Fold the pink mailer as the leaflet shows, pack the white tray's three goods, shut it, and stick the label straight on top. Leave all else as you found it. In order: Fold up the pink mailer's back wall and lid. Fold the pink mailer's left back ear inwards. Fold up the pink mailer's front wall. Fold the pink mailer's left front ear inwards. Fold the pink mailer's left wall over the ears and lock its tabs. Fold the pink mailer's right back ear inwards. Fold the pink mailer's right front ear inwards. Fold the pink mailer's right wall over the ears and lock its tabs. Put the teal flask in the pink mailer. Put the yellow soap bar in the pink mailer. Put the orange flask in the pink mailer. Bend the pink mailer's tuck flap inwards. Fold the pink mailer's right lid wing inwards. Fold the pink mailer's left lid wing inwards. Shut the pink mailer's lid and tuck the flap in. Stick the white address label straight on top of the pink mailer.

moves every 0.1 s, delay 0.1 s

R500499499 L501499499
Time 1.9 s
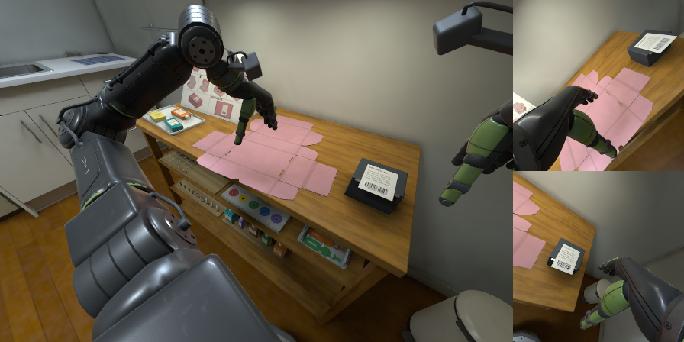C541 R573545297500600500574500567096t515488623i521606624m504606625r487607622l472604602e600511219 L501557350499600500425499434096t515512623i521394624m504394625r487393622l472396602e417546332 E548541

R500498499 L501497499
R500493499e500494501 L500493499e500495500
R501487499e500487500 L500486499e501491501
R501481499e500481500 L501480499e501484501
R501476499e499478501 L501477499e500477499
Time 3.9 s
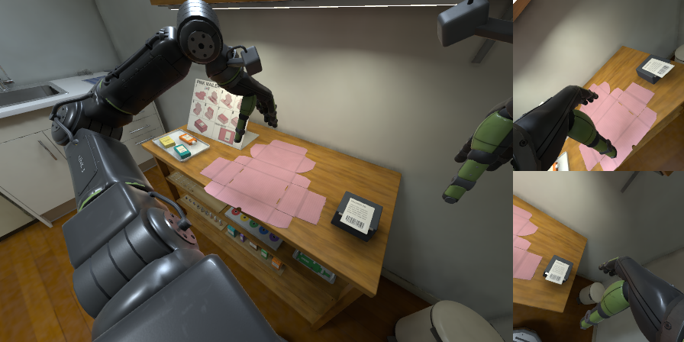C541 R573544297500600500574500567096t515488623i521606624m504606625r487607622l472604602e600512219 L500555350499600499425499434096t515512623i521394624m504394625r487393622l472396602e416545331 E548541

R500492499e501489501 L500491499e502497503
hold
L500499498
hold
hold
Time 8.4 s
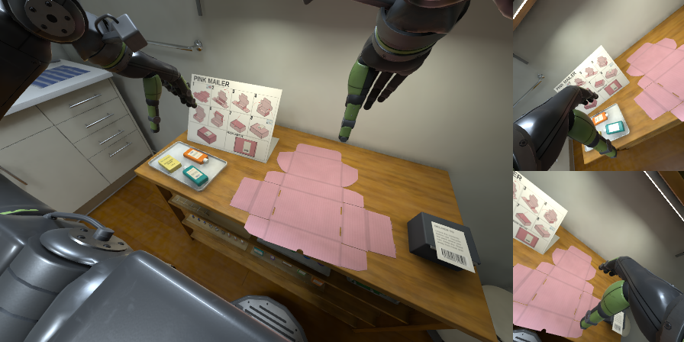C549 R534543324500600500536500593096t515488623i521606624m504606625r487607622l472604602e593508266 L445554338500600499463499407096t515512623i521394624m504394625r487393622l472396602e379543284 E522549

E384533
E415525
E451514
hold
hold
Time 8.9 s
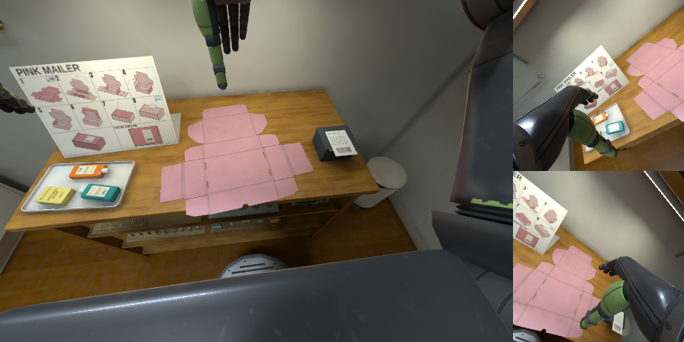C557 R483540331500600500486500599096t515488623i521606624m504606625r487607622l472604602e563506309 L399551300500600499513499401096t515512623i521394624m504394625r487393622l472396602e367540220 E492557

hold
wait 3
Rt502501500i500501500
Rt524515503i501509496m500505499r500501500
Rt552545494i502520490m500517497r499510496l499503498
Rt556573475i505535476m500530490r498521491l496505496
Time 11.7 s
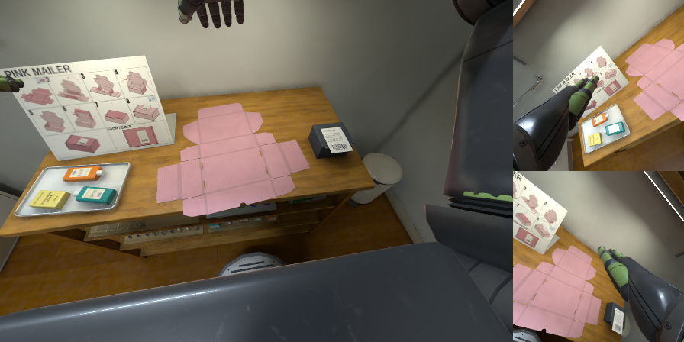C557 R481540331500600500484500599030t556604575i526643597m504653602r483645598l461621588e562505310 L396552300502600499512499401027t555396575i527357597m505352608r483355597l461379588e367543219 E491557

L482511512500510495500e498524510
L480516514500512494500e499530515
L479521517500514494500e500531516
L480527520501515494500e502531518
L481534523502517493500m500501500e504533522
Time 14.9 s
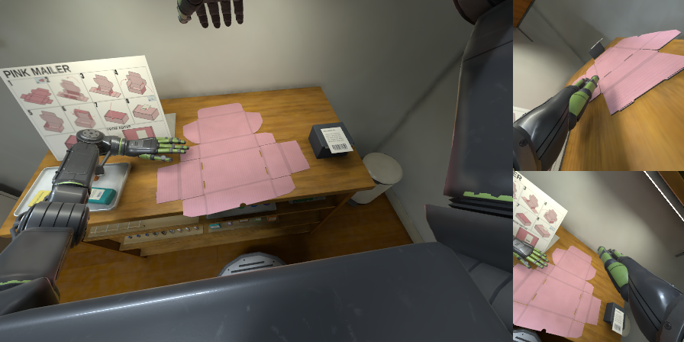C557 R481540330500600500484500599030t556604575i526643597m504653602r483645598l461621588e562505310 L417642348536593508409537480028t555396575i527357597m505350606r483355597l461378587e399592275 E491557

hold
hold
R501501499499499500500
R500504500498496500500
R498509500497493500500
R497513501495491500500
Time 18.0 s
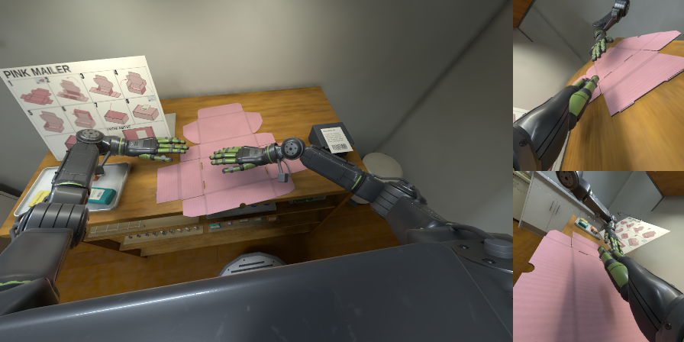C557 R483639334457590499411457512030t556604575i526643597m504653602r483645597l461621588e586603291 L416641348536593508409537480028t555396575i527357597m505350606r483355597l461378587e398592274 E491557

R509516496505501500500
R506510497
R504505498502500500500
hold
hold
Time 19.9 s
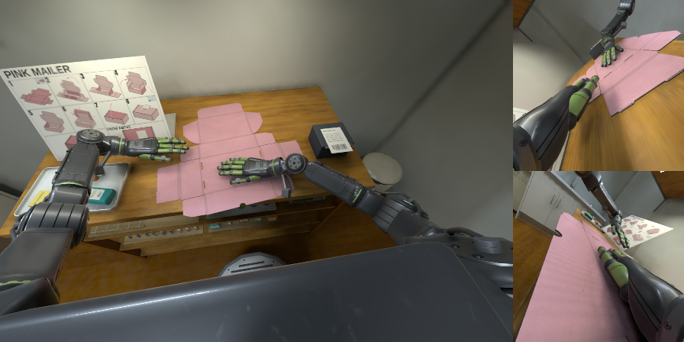C557 R487651334456590506411456510031t556604574i527644596m504654601r483646597l461622587e588608284 L416642348536593508409537480028t555396575i527357597m505350606r483355597l461378587e398592275 E491557

R502509498m500499502
R503509495m500498502l499501498
R504510489499501498500i500498502m500498502r499499501l499501498
R506510482499502498500m501498502l499501498
R509511475500502498500i501498503m501497503r500498502l500501498
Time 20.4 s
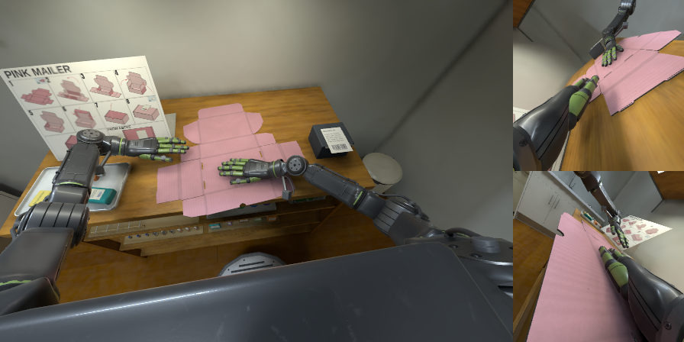C557 R487651332455589506412455512030t554605574i526645595m504655600r482646596l460623585e588609282 L417642348536593508409537480028t555396575i527357597m505350606r483355597l461378587e399592275 E491557

R510511470500502498500i501497503l500501498
R510511466500503498500m501497504r501497503l500501497
R510512465500503497500t503498502l500501497
R511512465500502497500t504498502i501497504m501497504l500502496
R511512466500502497500l500502495
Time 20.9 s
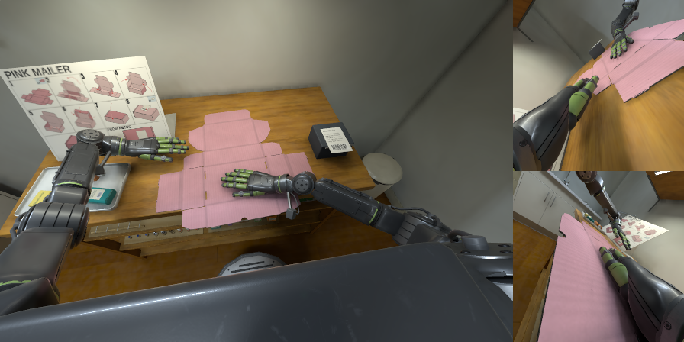C557 R491651319455589509413454518030t553605574i526644595m504655600r482646596l460623585e596609274 L416642349536593508409537480028t555396575i527357597m505350606r483355597l461378587e398592275 E491557

R510511468500502497500t505497501r501497504l500503495
R508511472501501497500i501496504l500503494
R507511477501501497500t506497501l500502497
R506511483t505497502i501496504r501496504l500500499
Rm501496504
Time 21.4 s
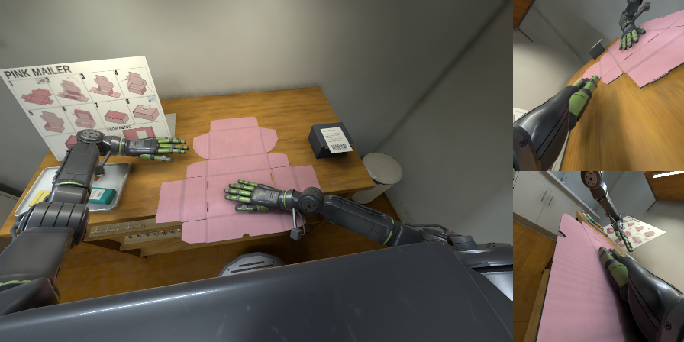C557 R494651307455589511414454523030t554605574i527644596m504655601r482646597l460624584e603608263 L416642349536593508409537480028t555396575i527357597m505350606r483355597l461378587e398592275 E491557

Rt506497502i501496505r501496504
Rm502495505r501496505l500496504
Rt506497501l500499500
R507512495l500500499
R513512495l500501498
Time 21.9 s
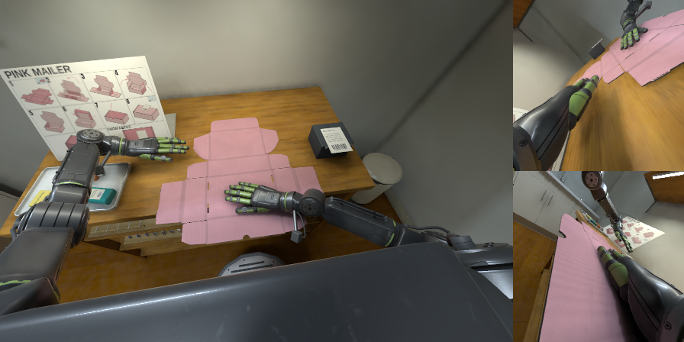C557 R495651307455588512415453523030t557603575i527643597m505653602r482645598l460622587e603608263 L416642349536593508409537480028t555396575i527357597m505350606r483355597l461378587e398592275 E491557

R521512497l499501498
R528511499m500496505l499501497
R531511500499499497500l499501497
R532511501t502498501i499496504l499500497
R529510502499499497500t501499502m499496505
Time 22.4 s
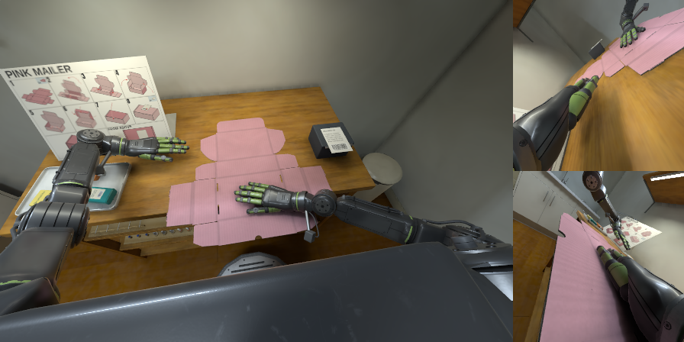C557 R504651307455589511414454522031t558603574i528644597m506654602r483645597l461623586e610601264 L417641349536593508409537480028t555396575i527357597m505350606r483355597l461378587e399592276 E491557

R524510501t500499502m498495505l499499499
R517510500i498496505m498496504r499496504l499501499
Rt501499502m498495505l500501500
R507510499m498495505l500500501
Ri499496504l501499502
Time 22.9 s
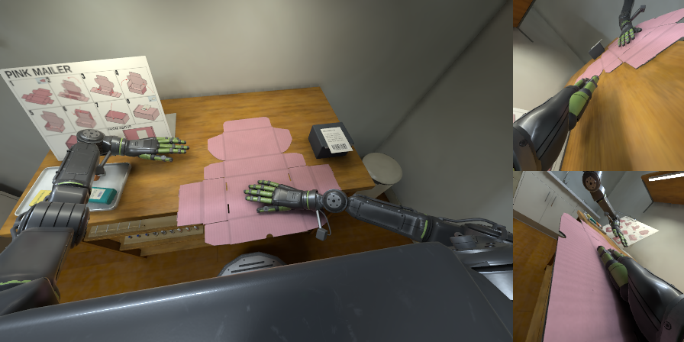C557 R511651308455589511414454521031t557603574i527644596m505654601r483645597l460623584e615595264 L417642349536593508409537480028t555396575i527357597m505350606r483355597l461378587e399592276 E491557

Rm498495505l500500501
R506510500502500498500t500499502m498495506r499496505
R506510501505500499500i499495505
R505510503509500499500
R504510504512500500500t501498502i499495505m498495506r500497503
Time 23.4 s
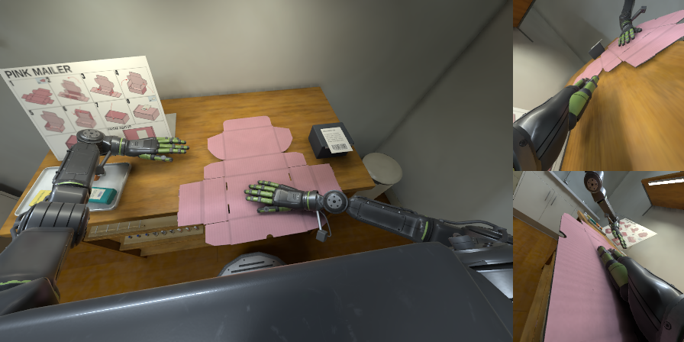C557 R511651309455588516414452519030t557604574i527644596m505654602r482645598l460623585e615596263 L417642349536593508409537480028t555396575i527357597m505350606r483355597l461378587e399592276 E491557

R503510505512500500500r500497503 L506503498500500499500
R504510504510500500500t500499502i499495505m498496504 L514510495500499499500
R504510502507500499500i499495506r500496504 L523514495500498499500
R504510501504501498500i499496505 L530512498501499499500
Rt501499501i500495506m499495505 L538509504501500498500e509513495
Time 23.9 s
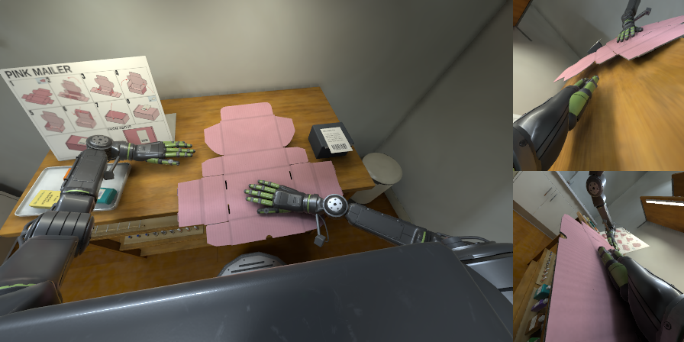C557 R511651311452582531415447509030t555604575i525643597m503654602r481645597l460623585e613600256 L423646347538592509410539478028t555396575i527357597m505350606r483355597l461378587e399596272 E491557

Rt502498501i501495505 L545505509e512510501
Rm500495505 L545502510500500499500
Rm500495505 L543500510
Rt502499501 L535499508
Rt503498501 L529499507
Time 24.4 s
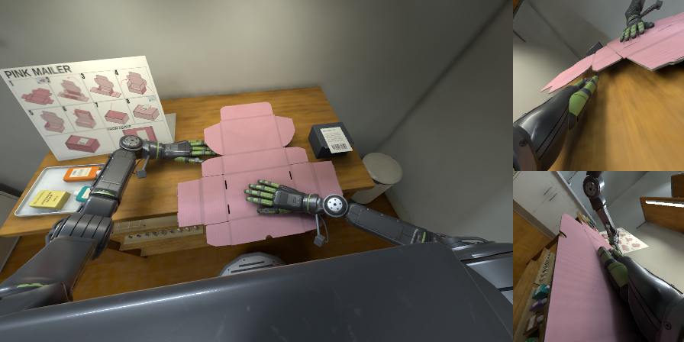C557 R511651311452582531416447509029t554604574i527643597m504653602r482645598l460623585e613601255 L445648351539591509411540478028t555396575i527357597m505350606r483355597l461378587e406602272 E491557

Rt502499501m499495506 L523498505
R504509501t503498501i501496505 L520497505
R504509500498500498500r501497504 L522496504
R504509499495500497500 L526493505
R505509498493500496500m500494506 L528489505498501499500
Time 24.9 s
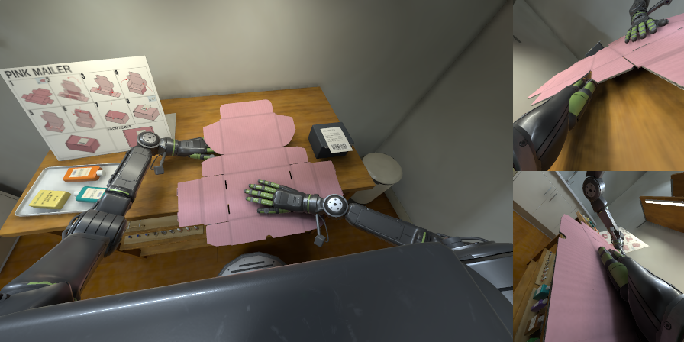C557 R511651311452583528416448511030t555604575i527644597m504654602r483646597l460623585e613600256 L460646354539591510411540478028t555396575i527357597m505350606r483355597l461378587e413604275 E491557

R505509496490501495500t502499501i501496504r500497503 L528483505495502499500
R505509495488501495500r501495505 L524480497490504497500
R505509495487500495500l500499501 L516479486484508495500
R505510495487500494500t499501499i501496505l500497503 L509482477480510495500
R505511496488500493500t498501499i500496504m499492508r500493508l500496505 L505484475479509497500t503500497
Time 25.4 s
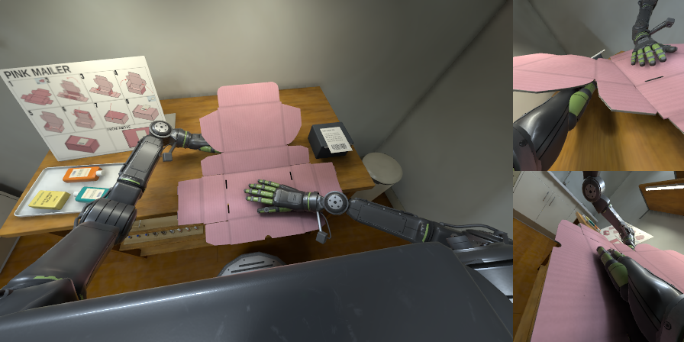C557 R511651309453587516415451519031t557603576i527643597m505655600r483648594l460626581e615596261 L469638350544589489411541479028t553396577i527357597m505350606r483355597l461378587e416601280 E491557

R505511497491499494500l500496505 L503485473479508498500t504500497
Rm499492509r499492509l499496505 L502485472479506498500t506500497
R504510498496500495500m499492509r499492508l499496505 L503488469479505498500t505500498
Rt499501500r500492508l500496504 L504491467481504498500t506501498l499498497e494505492
Ri499496504l500497503 L505494466483502499500t507502498
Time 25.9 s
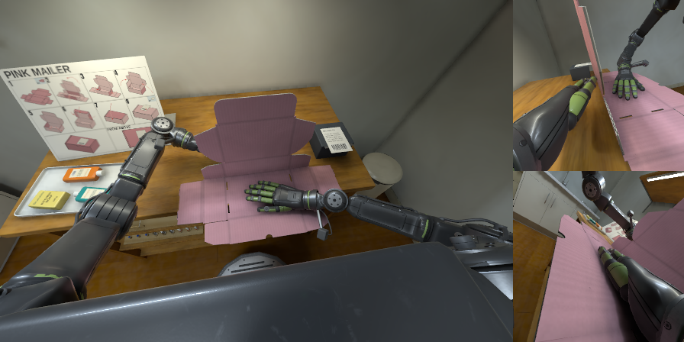C557 R511651308455589510414454522029t555604574i527643597m504653602r483645597l460623586e615595263 L471630334543576451410535474026t552394574i527357597m505350606r483355597l461378587e417600282 E491557

Rt500501500r500493507 L505496466484499499500t507502499
L507499465484497499500t507503500
Rt501500500i499496505 L507502464485495499500t506503501
L507505467488494499500
Rt497501501 L506508473494494499500t504502502
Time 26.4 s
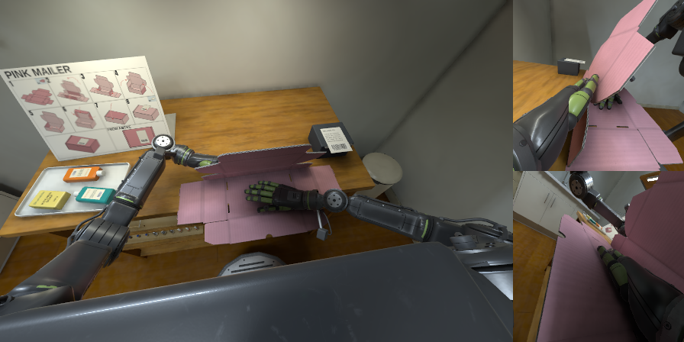C557 R511651308455589510414454522030t557604574i527643597m504653602r483644598l460622586e615595263 L475629315547558433412527461028t557396572i527357597m505350606r483355597l460379587e412607270 E491557

Rt499500501i499496504r500493508l500499501 L504510482502496500500t501501502m500497496
L503512489509498501500t497499501
Rm500493507r500494507 L498509496511500502500t495498500m501499497
Ri499497504 L492502503508502502500m500499497
Rt501499500r500494506 L484497510507503502500m500499497
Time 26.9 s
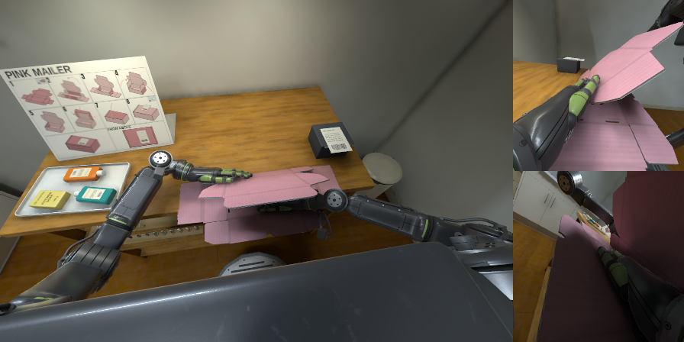C557 R511651308455589510414454522029t555604575i527643597m504653602r482645598l460622586e615595264 L476633309551563441415530458029t557396574i527356597m504347603r483355597l460379587e408612259 E491557

Ri499497504r500495506 L477495515507504502500m500499497
Rt500500499i499498503 L472494517508504502500m500499498
Rr499495505l500499501 L470494518509504502500m500500499
Rt502499500r499494506 L469495518509503503500t501501501
Ri499497503 L469495519509502503500m500499499
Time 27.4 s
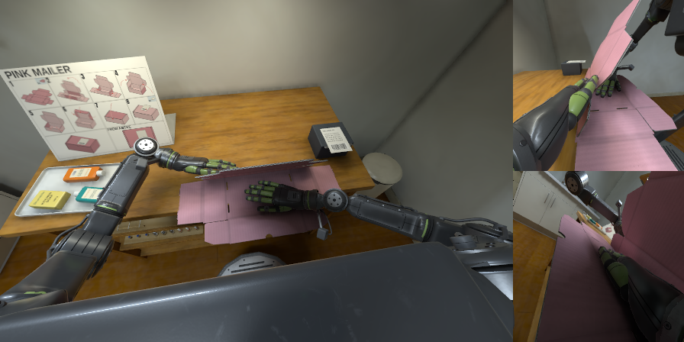C557 R511651308455589510414454522029t554604574i527643598m504653602r482645598l460622586e615595264 L462631317545572448411532468027t555395574i527356597m504350606r483355597l460379587e405607264 E491557

Rt503499500i499496503m500494507r499495505 L468498519509502504500m500499499
Rt500500501i499498502 L469501518508501504500m500499498
Rt503499500m500494506r499495504 L470506517507500504500m500498498
Rt499500500i500498501m500495505r500495503 L470511518507500505500m500498498
Rt499501500i500498500r500496502 L475513516510500506500m500498498
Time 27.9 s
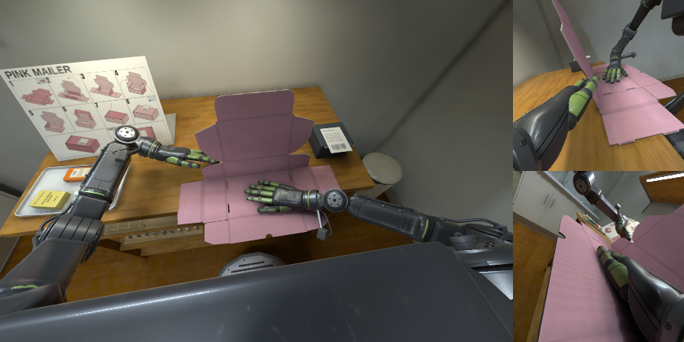C557 R511651308454588510414453522029t557603574i526642598m504652603r482644599l460622586e615595263 L445633328539582459408530474028t556396575i527356597m504350607r483355597l460378587e402600271 E491557

Rr500497502 L483514513514500507500m500498497
Ri500498500r500495503l500500501 L491513510519500507500m500499498
Rt498501500i500497501m500494506r500495503 L495512508525500508500
Rr500496503l500499501 L497510505525500508500m500499499e486507475
Rt498500501i500498502l501497503 L498507502520500506500m500499499
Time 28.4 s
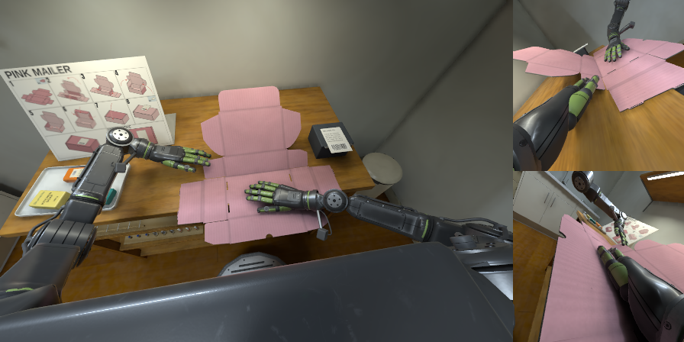C557 R511651308455589510414454522030t557604574i527643595m504654601r482644596l460623585e615595264 L438641335528595489405526483028t556396575i527356596m504351607r483355597l460378587e399600268 E491557

Rt498500501r500496505l501496504 L501500491511498503500m500498497
Ri500498503l501500500 L505492476504495501500m502496495
Rt499500501r500496505l500500499 L510488467501492500500i499502503m503495494
Ri499498503 L514488465500490500500i499503503m504495493
R504510498m500493507r500495506l499500499 L517489466499488500500m503496493
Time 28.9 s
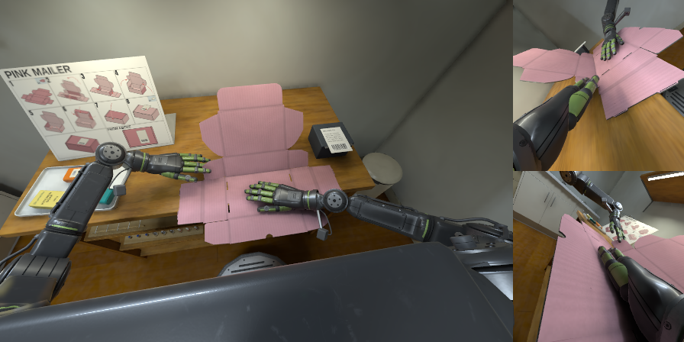C557 R511651308455589510414454522029t556604574i527643596m504654601r482644597l460622586e615595264 L441638324523597507406524476029t556396575i526357597m504349605r483355597l460378587e390602247 E491557

Ri500497504l500500498 L519489467499487500500i500500499m502496494
Rt500499501i500496505r500494507l500500498 L522490472500487500500m503495492
Ri500497504m500493507r500495506l500500498 L525493478500488499500m505494491
Ri500497504m500493508r500495506l500500497 L525496485500488499500m506493489
L524498491500489499500i497500500m507491486
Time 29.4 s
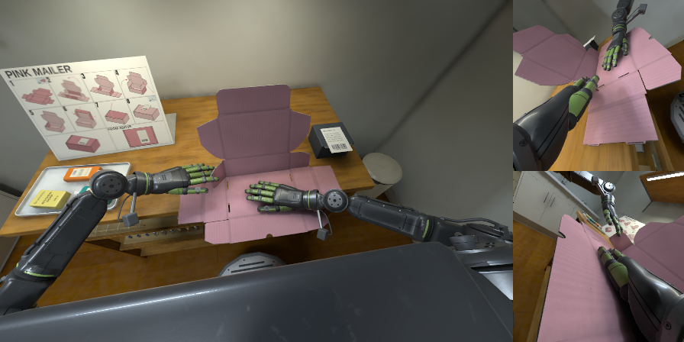C557 R512651308455589510414454522029t555604575i527643597m504653602r482644598l460622586e615595264 L450634312521597511415524453027t556396575i529356595m496353609r483355597l460378587e386601233 E491557

Rt499501500r500496505l500500497 L519499495500494499500i497500501m513490485
Ri500498503m501494507r500497504l500501499 L511500499500499500500i496500501m515488486l500499499
Rt500501500l500502499 Lm515486485
R503510499i501498503m502494506l500501500 Li494503504m516486485l500499498
Rt500499500i501498502m502495506r501497504l500499502 Lm517486485l500498497
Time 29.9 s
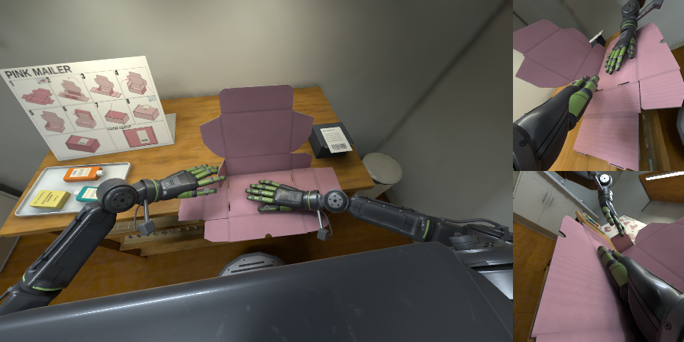C557 R512651308455588510415453523030t556604574i526644597m503654602r481645597l460624583e615595263 L455634310519597514421524444028t556396575i530354593m494354605r482355597l460377586e388604229 E491557

R503510499497498495500t498501500i501497504 L499498500i493504505m519485484l500499498
Rt498501501i501496504m503495505r502497504 L493496500500505500500i492504506m520485484
Ri501497503m503493507r502496505 L487494501501506499500i492505506m521488486
Ri501497503m502494506 L484493501501507499500m520489486
Ri500498502m502492508 L481494501501508499500i494503503m521491487
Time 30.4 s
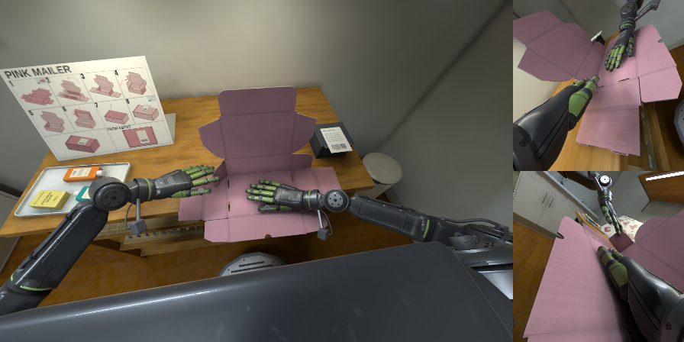C557 R512651308454588510415453523030t555604575i528643597m505654602r483646597l461624584e615595263 L449633310520597512419523446028t556396575i527359600m500348601r483355597l460378587e384600228 E491557

Rt501500500m501494506r500495505l499499502 L480496503502508499500m520492489
Rm500492507l499499502 L480499504502508499500m520495491
Rt501500500m500494505r499496504 L483501505501507499500m517496492
Rt499501500i498498502m499493506r498495504l499499501 L488500504501505499500i495498498m514496493
Rm499496503r498495504 Li495498497
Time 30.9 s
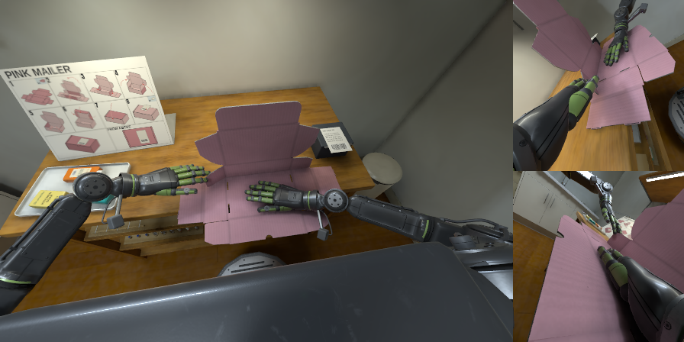C557 R511651308454588510414453522030t556604574i528643597m506653602r484645597l460623585e615595263 L440633311521597510414523454031t556396575i526359600m513342594r483355597l460378587e382597229 E491557

Rm499497502 Li496498497m511499496
Rt501500500m499498501r498496504 Li499500499m503500500
Rm499497501r498497503 L500501502i502498498m492504507
Rt502499500i498498503m499499499 Li503498498m489505509
Rt502499500m499500498r499497504
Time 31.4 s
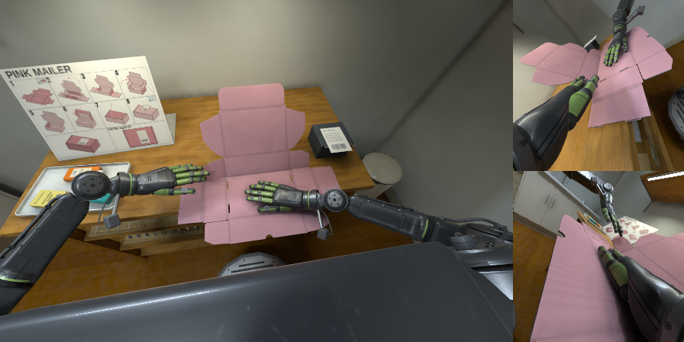C557 R511652308455589509414454522030t555604574i527644596m505654600r482645596l459624584e615595264 L440633312522597511414524456032t556396575i525357598m513342595r483355597l460378587e382597230 E491557

Rt501499500m499498499r499497504 Lm492504507
Ri498497503r499496505l500499501 L497500501500501500500
Rt502499501m499498501r499494507 L489501502500503500500
Ri498497504m500498503 L480502503500504500500
Rt501499501i498496505l500498502 L476504506500506500500
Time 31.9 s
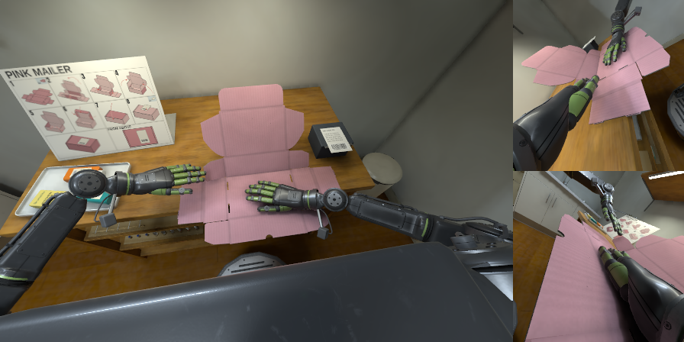C557 R512652308456589509414455522030t556604574i527645595m504654598r483646596l460624584e615595264 L435634312522597510412524459030t556396575i527357597m505346602r483355597l460378587e381596230 E491557

R503509500t501499501m500498504r499493508 L476505510500508500500
Ri499497503l501497503 L484506517500509500500
Rm500498504 L492507523500509500500
Rt501499501i499496504r499493508 L497509532500510500500
Rm501496505l500497503 L499510536500510501500
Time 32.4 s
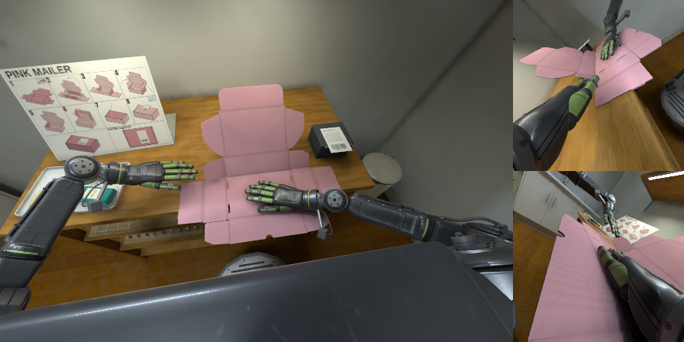C557 R512651308455589509414454522030t556604574i527644596m504654600r483646597l460623585e615595264 L428637320524597507407525473030t556396575i527357597m505346602r483355597l460378587e383597239 E491557

Ri498496505m501497504r498493507 L503508530500509501500
Rm501497504r498493507l501497503 L509507520500507501500
Rl501497504 L521505512500505500500
Ri498496504 L529503505
Rt500500501 L525498494500499500500
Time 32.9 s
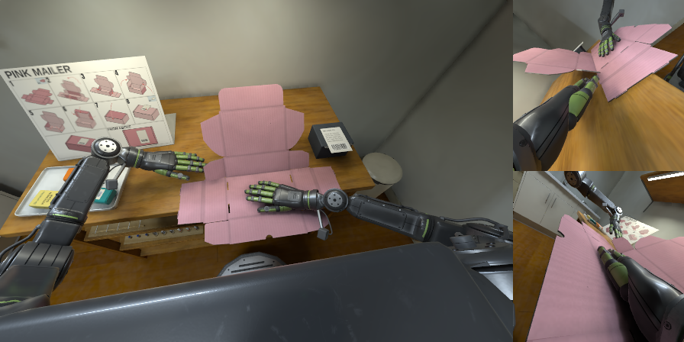C557 R511651308455589509414454522030t556604575i527644597m504654601r482645597l460622586e615595264 L434641332524597504404525486030t556396575i527357597m505346602r483355597l460378587e392600257 E491557

Ri498497503l500498502 L517494483500495501500
Ri498496504m500497504l500499502 L514491477500490500500
Rt501499500 L516491474500487499500
Rt500499500m501497504 L519491474500485500500
Rt500499500l500499501 L521492476500484500500
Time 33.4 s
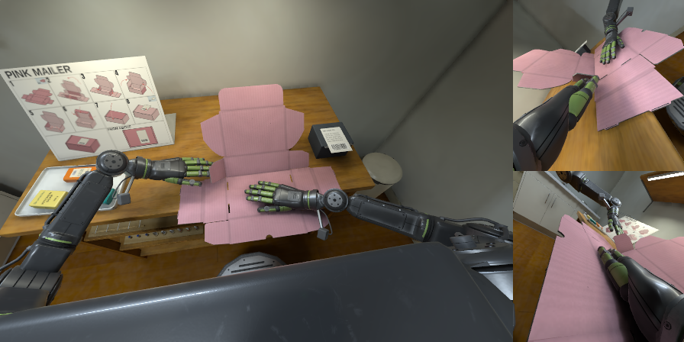C557 R511651308455589509414454522030t555604574i527643597m504654602r482645597l460623586e615595264 L445637320522597508408524468029t556396575i526357598m505346602r483355597l460378587e388602242 E491557

Rt499500500m501497503 L523495480500484499500i501499499
Rm500498502l500498502 L523497485500485499500m500504503
Rt501500500i499497504m500498503l500499501 L520498489500486500500
Rm500497504l500499500 L516499493500489500500m501498497
Rm501497503 L509500498
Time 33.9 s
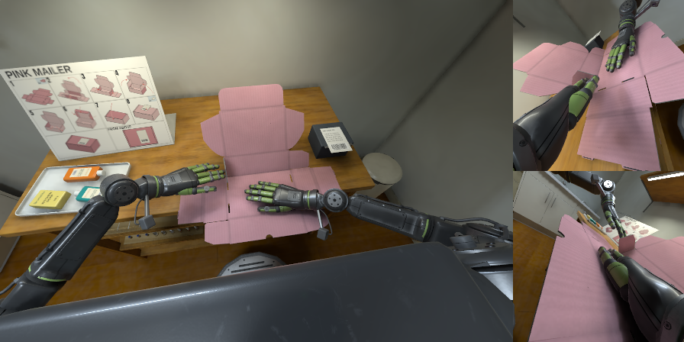C557 R511651308455589510414454522030t555604574i527644597m504654602r482645598l460622586e615595264 L455635313520597514420524446027t556396575i526356597m504352609r483355597l460378587e388604232 E491557

Ri499497503m501497504 L503500501
Rm501498502l500500499 Lm501495493
Rt501500500l500500499 L500500501m501495493
Rl500500499 Lm501495492
Rm501497503l500500498 Lm501495492
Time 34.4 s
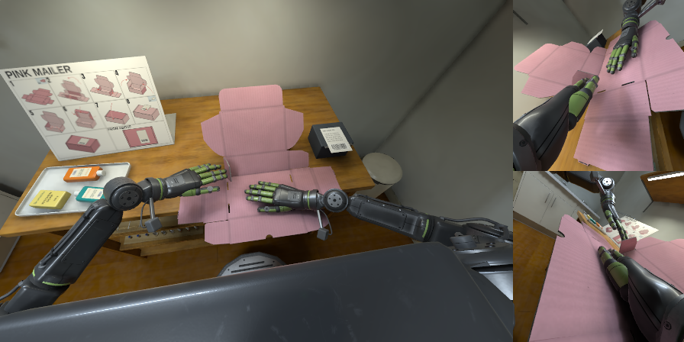C557 R511651308455589510414454522030t556604574i527644597m504654601r482645598l460622586e615595264 L456635313520597515421524443028t556396575i527356597m504349605r483355597l460378587e389605231 E491557

Rm501496504l500501497 L500501502m501495492
Rr499493506l500502496 L499501503m501496492
Ri499496504l500502495
Rt500500501l500502495 L500500501m501499495
Rr499494506l500503494 Lm501498496
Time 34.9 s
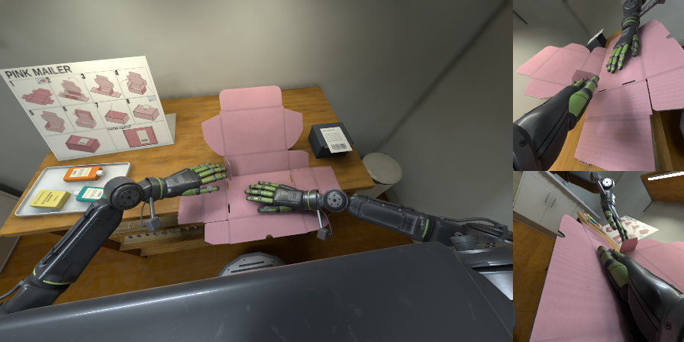C557 R511651308455589509414454522030t557604574i527644596m504654601r482645597l460624584e615595264 L456635313520597514421524444030t556396575i527356597m504346598r483355597l460378587e389605231 E491557

Rm500495505l499504493
Rt500499501l499503496 L493499500m501498499
Rt499500501l499500499 L475497497499503500500m501499500
Ri499496505m501495506l500499501 L459495495499506500500m500500501
Rm501494506l501497503 L452495493500508500500m500502503e479474487
